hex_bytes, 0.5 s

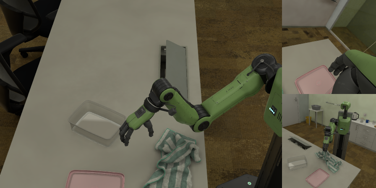R 9 1227 1025, 1 100 -3, -92 0 -40, 88, tips 15 -5 124, 21 98 125, 4 98 125, -12 99 122. Camera 1530, 1 70 72, 100 -2 0

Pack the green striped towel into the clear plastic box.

74C49CCB67F67E282415F800800800800800800800800800800800800
